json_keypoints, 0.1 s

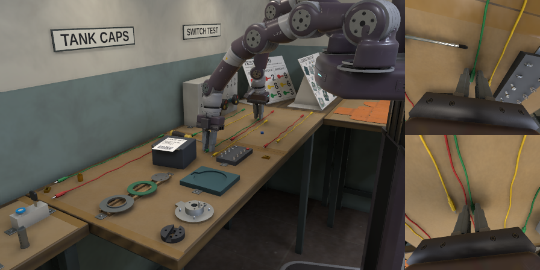R 344 -493 24, -5 -17 -98, 93 -35 1, 14. L 510 -55 14, 5 16 -99, -94 34 1, 18. Base. Camera 288 1100 468, 20 -93 -32, -98 -20 -2
{"right": {"points": [350.3, -472.8, 142.6, 328.0, -487.1, 24.3, 360.0, -499.3, 24.7]}, "left": {"points": [503.9, -75.0, 132.5, 492.7, -48.8, 14.4, 528.2, -61.8, 14.2]}, "base": [0.0, 0.0, 0.000]}

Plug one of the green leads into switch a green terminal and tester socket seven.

{"right": {"points": [354.0, -473.9, 139.5, 331.6, -488.2, 21.2, 363.5, -500.3, 21.6]}, "left": {"points": [504.1, -75.0, 129.6, 492.7, -48.8, 11.5, 528.4, -61.9, 11.3]}}
